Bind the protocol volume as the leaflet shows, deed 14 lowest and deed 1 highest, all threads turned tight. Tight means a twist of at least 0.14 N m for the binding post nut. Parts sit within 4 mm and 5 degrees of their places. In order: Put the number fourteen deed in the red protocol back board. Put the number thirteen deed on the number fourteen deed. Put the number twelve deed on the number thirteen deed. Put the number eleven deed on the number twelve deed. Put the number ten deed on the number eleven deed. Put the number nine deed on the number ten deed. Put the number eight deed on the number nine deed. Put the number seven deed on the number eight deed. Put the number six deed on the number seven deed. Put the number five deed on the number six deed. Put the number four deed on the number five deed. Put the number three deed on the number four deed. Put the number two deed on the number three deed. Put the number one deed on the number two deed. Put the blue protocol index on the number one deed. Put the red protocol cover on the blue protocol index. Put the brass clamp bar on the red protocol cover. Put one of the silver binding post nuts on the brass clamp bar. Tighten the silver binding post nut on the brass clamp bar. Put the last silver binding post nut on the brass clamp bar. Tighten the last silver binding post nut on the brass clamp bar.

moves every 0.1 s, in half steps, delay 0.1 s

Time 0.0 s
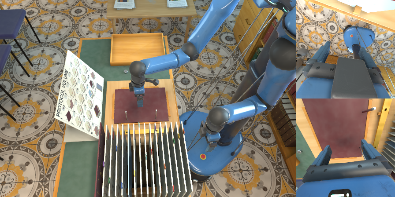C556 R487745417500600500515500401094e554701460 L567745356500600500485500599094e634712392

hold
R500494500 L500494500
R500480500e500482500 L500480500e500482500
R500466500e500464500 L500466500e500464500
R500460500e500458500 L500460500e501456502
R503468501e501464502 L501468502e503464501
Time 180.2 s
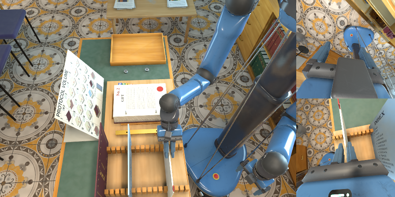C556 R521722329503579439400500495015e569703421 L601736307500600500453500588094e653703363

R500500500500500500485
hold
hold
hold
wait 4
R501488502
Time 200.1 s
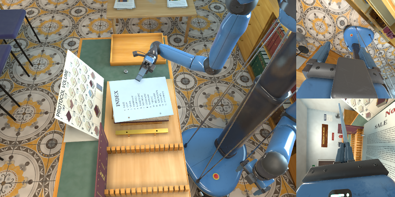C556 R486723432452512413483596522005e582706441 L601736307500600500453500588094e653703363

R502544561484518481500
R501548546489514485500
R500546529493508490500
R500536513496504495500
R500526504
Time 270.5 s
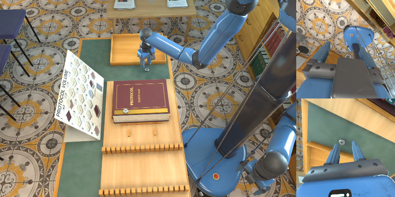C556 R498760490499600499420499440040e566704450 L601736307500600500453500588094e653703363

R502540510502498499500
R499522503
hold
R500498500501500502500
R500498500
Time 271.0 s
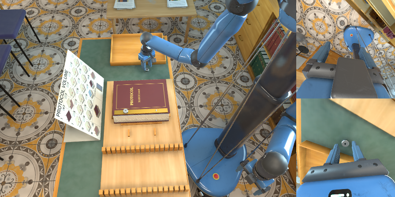C556 R498768493500600499421500439040e566704451 L601736307500600500453500588094e653703363

R500502500
R500512500
R502524499
R502526499
R500522500
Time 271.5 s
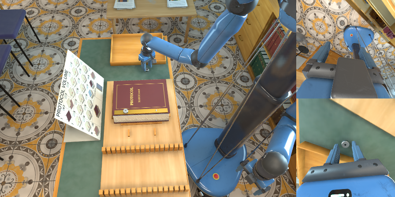C556 R498770493500600500421499439040e566704451 L601736307500600500453500588094e653703363

R500516500
R500512500
hold
hold
hold
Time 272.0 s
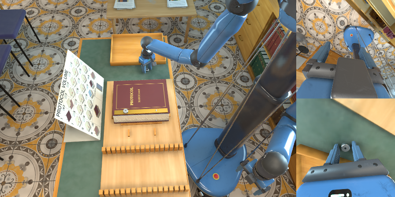C556 R498774493500600500421499439040e566704451 L601736307500600500453500588094e653703363

R500500500500500500460
hold
hold
hold
hold
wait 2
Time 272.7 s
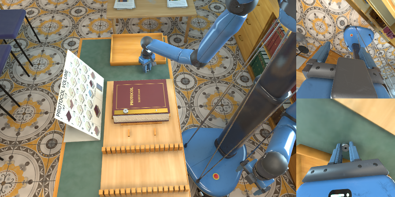C556 R498775493500600500421500439025e566704451 L601736307500600500453500588094e653703363

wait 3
R502484499
R502464495500496500500
R502446481501490502500
R502434466501484502500
R504434447499474503500
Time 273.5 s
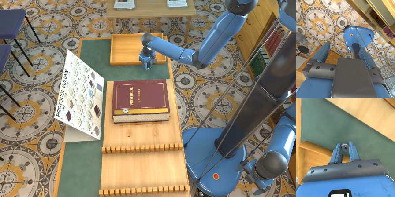C556 R499764489498600500426499433025e569705448 L601736307500600500453500588094e653703363

R505438434500466504500
R506448427500462504500
R507456424500462504500
R506462422500462504500
R506466422500462504500
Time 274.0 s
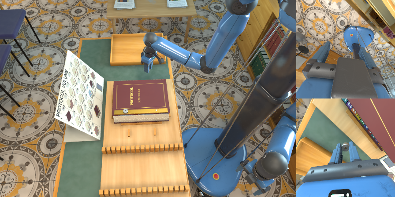C556 R500750469494600500453497412025e577706442 L601736307500600500453500588094e653703363

R506470422500462504500
R507476420500462504500
R507480420500462504500
R507482420500462504500
R506484418501462502500
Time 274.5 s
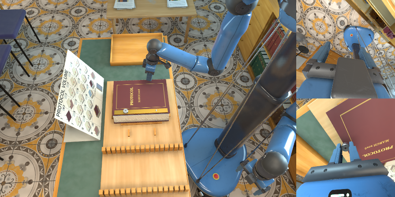C556 R502743447490599498488497401025e584707439 L601736307500600500453500588094e653703363

R508488417501462502500
R508490417501462502500
R510492416500462500500
R511496418501462497500
R511498420502462495500
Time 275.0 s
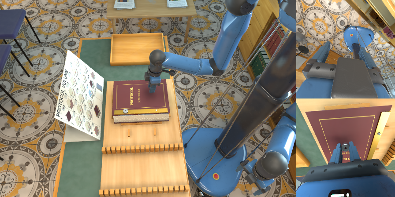C556 R505740424491600497524499403025e585707439 L601736307500600500453500588094e653703363

R512500422503462492500
R513502423505464491500
R516506429505470491500
R518508439503478492500
R515508456502486495500
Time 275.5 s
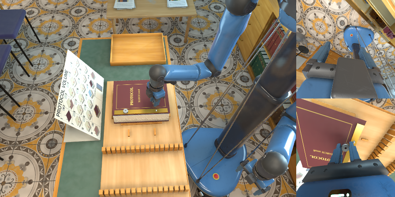C556 R509742404499600499552500414025e579706437 L601736307500600500453500588094e653703363

R512508473501494497500
R507504486
hold
hold
hold
R497504499
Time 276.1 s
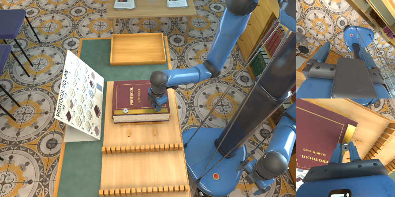C556 R510743400500600500554500416025e579706436 L601736307500600500453500588094e653703363

R496508500
R497510499
R499512498
R500514500
R501512502
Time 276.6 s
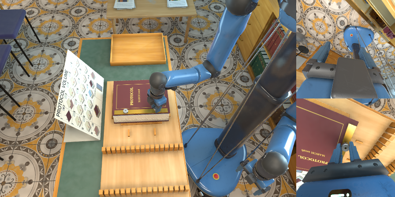C556 R510745400500600500554500416025e579706436 L601736307500600500453500588094e653703363

R500510500
R500510500
hold
hold
hold
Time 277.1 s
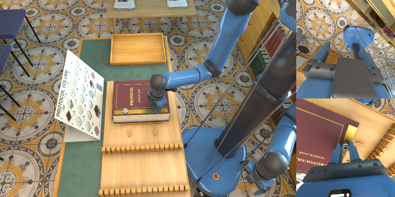C556 R510748400500600500554500416025e579706436 L602736307500600500453500588094e653703363

R497502499500540500500
R497502499500582500500
R497502499500596500500
R497502499500598500500
R497502499500600500500
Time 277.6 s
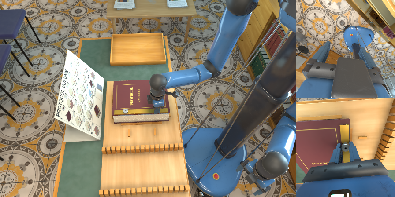C556 R510748400500600500499500400025e579706436 L602736307500600500453500588094e653703363

R497502499500600500500
R497502499500598500500
R497502499500598500500
R497502499500600500500
R497502499500600500500
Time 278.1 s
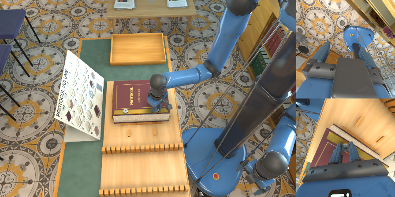C556 R510748400500600500419500441025e579706436 L602736307500600500453500588094e653703363

R497502499500598500500
R497502499500598500500
R497502499500600500500
R497500499500600500500
R497500497500600500500
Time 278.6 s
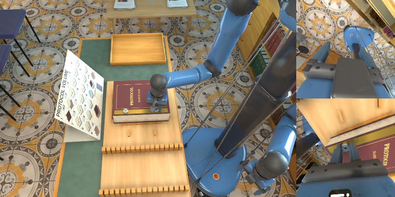C556 R510748400500600500405500530025e579706436 L602736307500600500453500588094e653703363

R495502498500592500510
R495502498500556500509
R496502500500520500500
hold
R500500500500498500500
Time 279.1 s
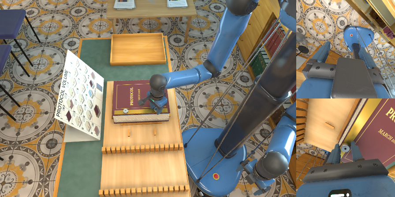C556 R510748400500600500433500575035e579706436 L601736307500600500453500588094e653703363

R503500501500484500500
R504502500500466500500
R504502500500436500500
R502500499500408500500
R500500500500398500500
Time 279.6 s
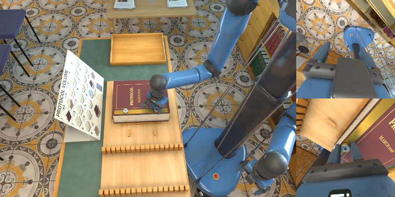C556 R510748400500600500411500545034e580706436 L602736307500600500453500588094e653703363

R498500501500396500500
R498500501500394500500
R500498500500394500500
R502498499500394500500
R500500500500394500500
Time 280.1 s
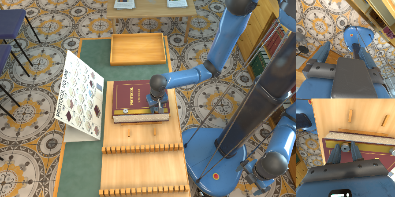C556 R510748400500600500414500449034e580706436 L601736307500600500453500588094e653703363

R500500500500396500500
R500500500499396498500
R500500500500394500500
R500500500500394500500
R500500500500394500500
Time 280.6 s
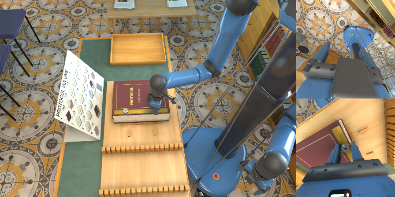C556 R510749400500600500498500400034e580706436 L601736307500600500453500588094e653703363

R500498500500396500500
R500498500500396500500
R500500500500394500500
R500500500500394500500
R500500500500394500500
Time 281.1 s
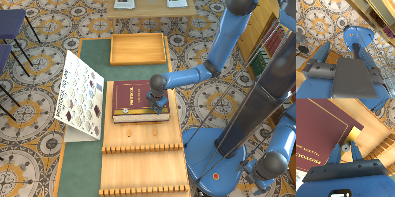C556 R510748400500600500584500445034e579706436 L601736307500600500453500588094e653703363

R500500500500394500500
R501500502501396502500
R500500500501396502500
R500500500500394500500
R500498500500394500500
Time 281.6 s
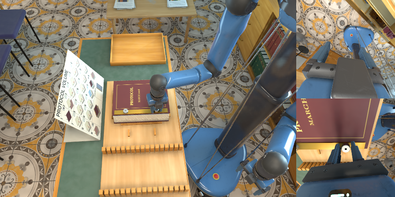C556 R510749400500600500591500541034e580706436 L601736307500600500453500588094e653703363

R500498500500394500500
R500500500500394500500
R500500500500396500500
R500500500500396500500
R500500500500402500500
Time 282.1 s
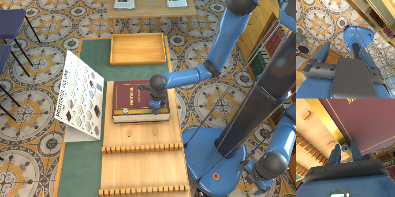C556 R510748400500600500514500599034e579706436 L601736307500600500453500588094e653703363

R500500500500438500500
hold
hold
R502498499500500500466
hold
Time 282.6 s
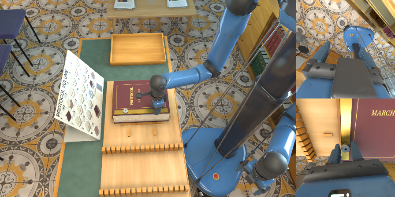C556 R510748400500600500476500597034e579706436 L601736307500600500453500588094e653703363

R501500502
hold
R500500500
hold
hold
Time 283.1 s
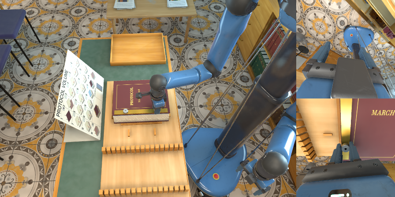C556 R510748400500600500476500597025e579706436 L601736307500600500453500588094e653703363

hold
R500500500500546500500
R500500500500592500500
R500500500500608500500
R500500500500608500500
R500500500500608500500
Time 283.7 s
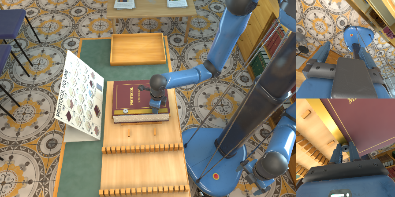C556 R510748400500600500550500587025e579706436 L601736307500600500453500588094e653703363

R500500500500608500500
R500500500500608500500
R500500500500608500500
R500500500500608500500
R500500500500608500500
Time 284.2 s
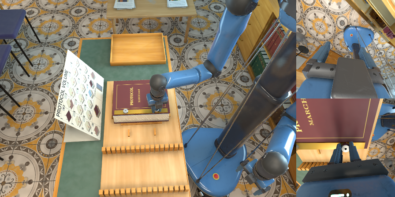C556 R510748400500600500600500502025e580706436 L601736307500600500453500588094e653703363

R499500498500608500500
R499500498500608500500
R499500498500608500500
R497500499500608500500
R498500501500608500500
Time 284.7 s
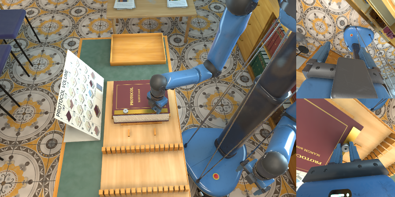C556 R510748400500600500553500415025e580706436 L602736307500600500453500588094e653703363

R498500501500608500500
R498500501500610500500
R498500501500610500500
R498498501500608500500
R498498501500608500500
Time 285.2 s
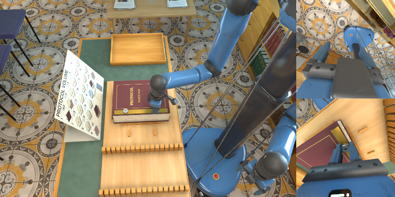C556 R510749400500600500453500412025e580706436 L602736307500600500453500588094e653703363

R498498501500608500500
R498498501500608500500
R498498501500608500500
R498498501500608500500
R498498501500608500500
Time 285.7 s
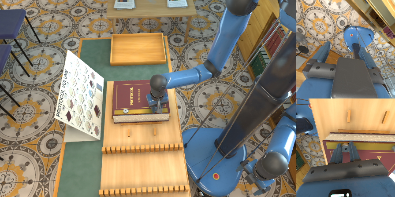C556 R510749400500600500400500495025e580706436 L601736307500600500453500588094e653703363

R498498501500608500500
R498498501500608500500
R498498501500602500510
R500498500500562500500
R500498500500522500500
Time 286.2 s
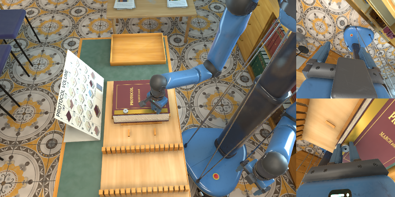C556 R510749400500600500433500574025e580706436 L601736307500600500453500588094e653703363

hold
hold
hold
R501500502500492500500
R501500502500454500500
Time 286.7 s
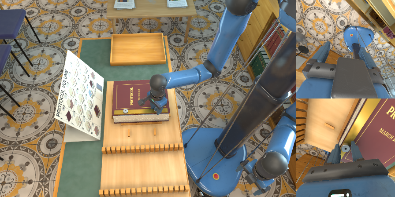C556 R510748400500600500433500574035e580706436 L601736307500600500453500588094e653703363

R500500500500412500500
R500500500500394500500
R500500500500392500500
R500500500500392500500
R500500500500392500500
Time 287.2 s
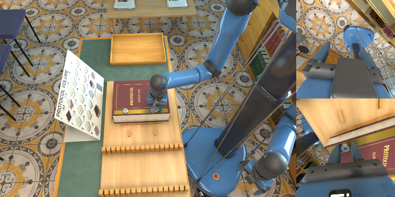C556 R510749400500600500401500488035e580706436 L601736307500600500453500588094e653703363

R500498500500392500500
R500498500500392500500
R500500500500392500500
R500500500500392500500
R500500500500392500500
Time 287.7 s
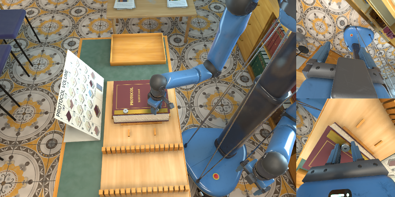C556 R510748400500600500459500409035e580706436 L601736307500600500453500588094e653703363

R500500500500392500500
R500500500500392500500
R500500500500394500500
R500498500500394500500
R500498500500392500500
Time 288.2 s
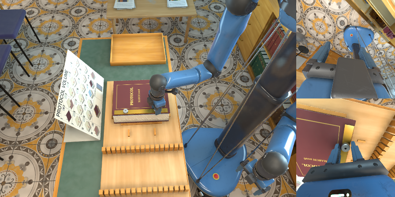C556 R510748400500600500557500418035e579706436 L601736307500600500453500588094e653703363

R501500502500392500500
R501500502500392500500
R500500500501392502500
R500500500501392502500
R502500499500392500500
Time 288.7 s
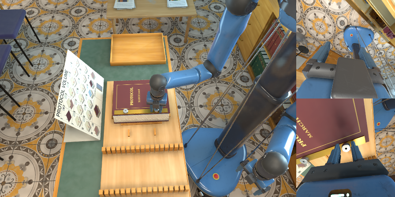C556 R510748400500600500600500507035e580706436 L601736307500600500453500588094e653703363

R502500499500392500500
R500498500500392500500
R500498500500392500500
R500500500500392500500
R500500500500392500500
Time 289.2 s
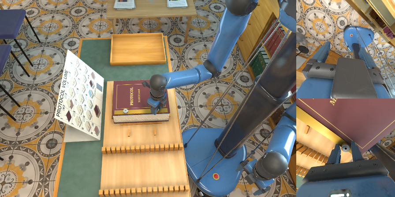C556 R510748400500600500544500590035e579706436 L601736307500600500453500588094e653703363

R500500500500392500500
R500500500500400500500
R500500500500438500500
R500498500500478500500
hold
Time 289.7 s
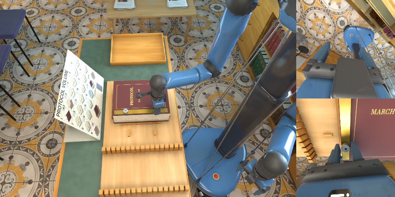C556 R510748400500600500477500597035e579706436 L601736307500600500453500588094e653703363

R500500500500500500465
hold
hold
hold
hold
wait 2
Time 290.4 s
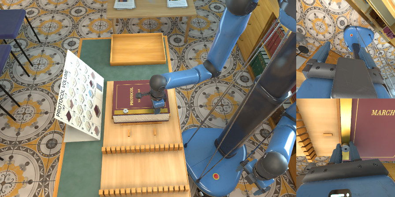C556 R510748400500600500477500597024e579706436 L601736307500600500453500588094e653703363

hold
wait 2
R500500500500546500500
R500500500500592500500
R500500500500608500500
R500500500500608500500
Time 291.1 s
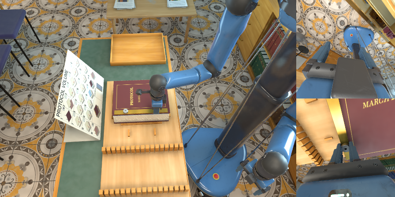C556 R510749400500600500521500598023e579706436 L601736307500600500453500588094e653703363

R500498500500608500500
R500498500500608500500
R500498500500608500500
R500498500500608500500
R499498498500608500500
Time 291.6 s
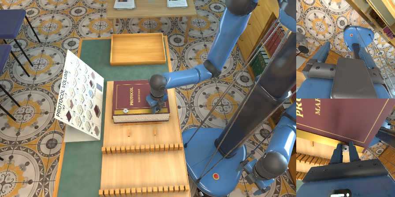C556 R510749400500600500595500532023e580706436 L601736307500600500453500588094e653703363

R499498498500608500500
R499498498500608500500
R499498498500608500500
R499498498500608500500
R497498499500608500500
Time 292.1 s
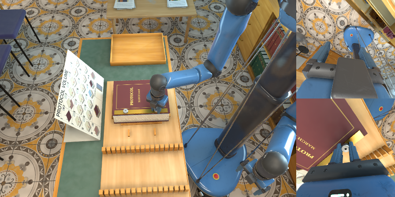C556 R510749400500600500576500435023e580706437 L601736307500600500453500588094e653703363

R497498499500608500500
R497498499500608500500
R497498499500608500500
R497498499500608500500
R498498501500608500500
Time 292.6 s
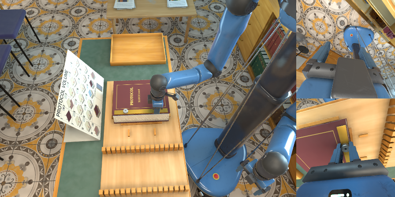C556 R510749400500600500483500401023e580706437 L602736307500600500453500588094e653703363

R498498501500608500500
R498498501500610500500
R498498501500610500500
R498498501500608500500
R498498501500608500500
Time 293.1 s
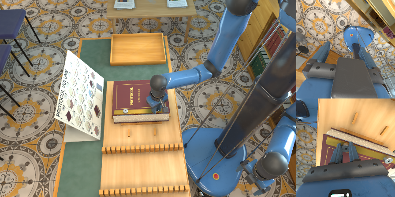C556 R510749400500600500406500465023e580706436 L601736307500600500453500588094e653703363

R498498501500608500500
R499498503500608500500
R499498503500608500500
R501498502500600500511
R501498502500562500500
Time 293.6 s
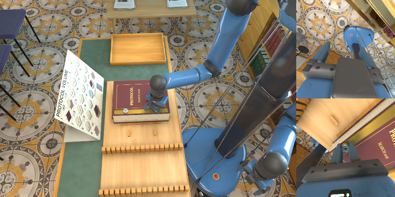C556 R510749400500600500421500562023e580706436 L601736307500600500453500588094e653703363

R501498502500522500500
hold
hold
hold
R500500500500492500500
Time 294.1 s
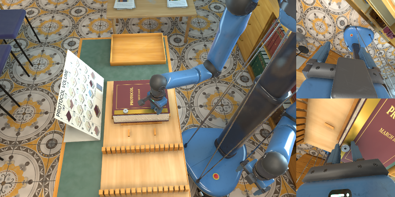C556 R510748400500600500434500575034e580706436 L601736307500600500453500588094e653703363

R500500500500454500500
R500500500500412500500
R500500500500394500500
R500498500500392500500
R500498500500392500500
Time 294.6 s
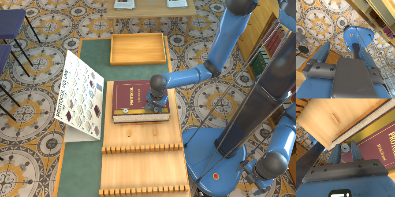C556 R510749400500600500402500519034e580706436 L601736307500600500453500588094e653703363

R500500500500392500500
R500500500500392500500
R500500500500392500500
R500500500500392500500
R500500500500392500500
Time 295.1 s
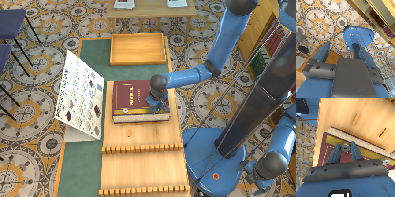C556 R510748400500600500433500425034e580706436 L601736307500600500453500588094e653703363

R500498500500392500500
R500498500500392500500
R500500500500392500500
R500500500502392499500
R500500500502392499500
